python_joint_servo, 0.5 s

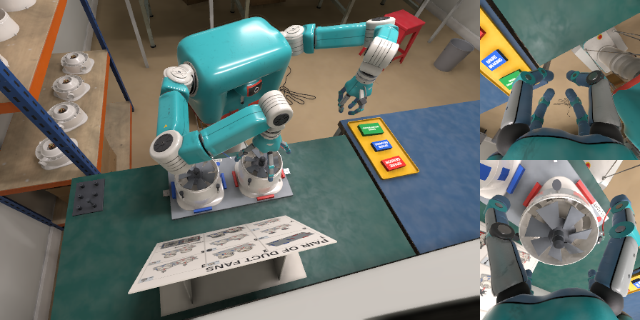R joints 91 50 -47 103 -79 113 -173, 443 -166 138, -1 1 -100, 38 93 1, 126, tips 0 -85 116, 85 0 115, 0 85 116, -85 0 115. L joints 109 62 -68 99 -67 102 -28, 453 196 179, 0 -1 -100, -6 -100 1, 31, tips 0 22 123, 22 0 123, 0 -22 123, -22 0 123. Torso joints 266. Base. Camera 724 -495 764, -41 35 -84, 56 83 6
right.servo_j([1.594, 0.880, -0.824, 1.804, -1.378, 1.967, -3.011])
right.gripper.move(0.126)
right.move_thumb(0.000, -0.085, 0.116)
right.move_index(0.085, 0.000, 0.115)
right.move_middle(0.000, 0.085, 0.116)
right.move_ring(-0.085, 0.000, 0.115)
left.servo_j([1.899, 1.075, -1.181, 1.733, -1.171, 1.789, -0.494])
left.gripper.move(0.031)
left.move_thumb(0.000, 0.022, 0.123)
left.move_index(0.022, 0.000, 0.123)
left.move_middle(0.000, -0.022, 0.123)
left.move_ring(-0.022, 0.000, 0.123)
torso.move(0.266)
base.move(0.000, 0.000, 0.000)

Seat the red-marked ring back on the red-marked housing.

right.servo_j([1.570, 0.862, -0.779, 1.809, -1.403, 2.005, -3.003])
right.move_thumb(0.000, -0.084, 0.116)
right.move_index(0.084, 0.000, 0.116)
right.move_middle(0.000, 0.084, 0.116)
right.move_ring(-0.085, 0.000, 0.116)
left.servo_j([1.903, 1.076, -1.179, 1.731, -1.169, 1.792, -0.493])
left.move_thumb(0.000, 0.023, 0.122)
left.move_index(0.023, 0.000, 0.123)
